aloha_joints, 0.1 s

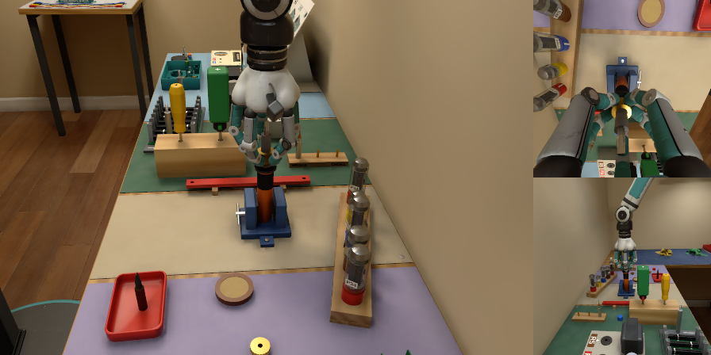R joints 17 52 96 0 33 -137, 590 -164 154, 0 0 -100, -50 86 0, 22, tips 0 -20 146, 18 -7 146, 12 14 145, -10 16 146, -19 -5 145. Torso joints 869. Base. Camera 450 -775 506, 19 82 -54, 98 -22 2
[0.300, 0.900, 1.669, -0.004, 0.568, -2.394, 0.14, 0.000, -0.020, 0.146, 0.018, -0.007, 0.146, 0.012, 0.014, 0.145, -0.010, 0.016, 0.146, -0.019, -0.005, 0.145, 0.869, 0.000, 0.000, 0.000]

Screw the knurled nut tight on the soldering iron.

[0.303, 0.905, 1.663, 0.004, 0.572, -1.930, 0.05, 0.000, -0.005, 0.138, -0.003, 0.001, 0.133, -0.001, -0.001, 0.134, 0.001, -0.002, 0.133, 0.002, -0.002, 0.134, 0.869, 0.000, 0.000, 0.000]
